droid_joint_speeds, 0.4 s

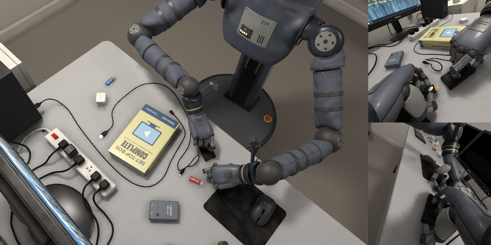R joints 60 26 -76 107 -130 51 -161, 487 71 7, 10 18 -98, 48 85 20, 34, tips 16 13 110, 15 80 111, 7 43 74, -10 40 66, -22 39 59. L joints 40 37 -31 90 81 -74 -8, 551 160 10, -24 -32 -92, -74 67 -4, 6, tips 18 -31 107, 19 -61 108, 6 -43 70, -10 -40 62, -21 -39 56. Torso joints 530. Base. Camera 955 233 1028, -42 -23 -88, -59 80 7

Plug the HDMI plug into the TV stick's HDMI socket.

[0.00, 0.00, 0.00, 0.00, 0.00, 0.00, 0.00, 0.63, 0.000, 0.000, 0.000, 0.002, 0.003, 0.000, 0.000, 0.000, 0.000, 0.000, 0.000, 0.000, 0.000, 0.000, 0.000, -0.12, 0.04, -0.01, 0.19, -0.18, 0.13, 0.26, 1.00, -0.001, 0.006, 0.001, -0.001, -0.004, 0.003, 0.000, 0.000, -0.009, 0.000, -0.001, -0.007, -0.001, 0.000, -0.007, 0.000, 0.000, 0.000, 0.000]
